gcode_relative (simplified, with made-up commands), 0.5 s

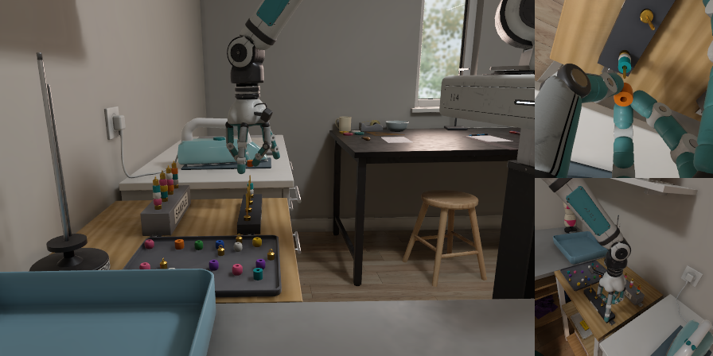R 536 -300 116, 0 0 -100, 81 -58 0, 12, tips 0 -14 146, 90 -29 145, 8 11 146, -9 11 146, -89 -29 145. Base. Camera 632 669 313, -14 -96 -24, -99 15 -2

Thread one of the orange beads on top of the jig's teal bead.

G91 G1 X0.7 Y0.5 Z-12.4 A0.0 B0.0 C0.0 S0.0
